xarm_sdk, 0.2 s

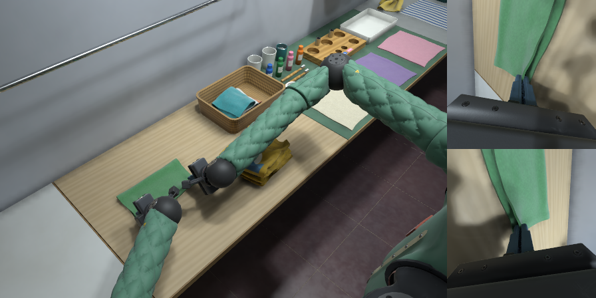R 795 86 28, 68 -3 -73, 73 0 68, 3. L 801 298 28, 68 0 -73, -73 0 -68, 3. Base. Camera 144 620 1027, 48 -51 -71, -71 -70 2
right.set_servo_cartesian([795.5, 86.5, 28.2, 137.2, 1.2, 88.7])
right.set_gripper_position(21)
left.set_servo_cartesian([801.0, 297.6, 28.2, -137.2, 0.0, -89.9])
left.set_gripper_position(21)
base.move(0.0, 0.0, 0.0)

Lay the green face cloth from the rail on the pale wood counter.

right.set_servo_cartesian([795.7, 86.7, 28.6, 136.9, 1.6, 88.1])
right.set_gripper_position(114)
left.set_servo_cartesian([800.6, 298.5, 27.4, -137.2, 0.0, -89.9])
left.set_gripper_position(114)
base.move(0.1, 0.0, 0.0)
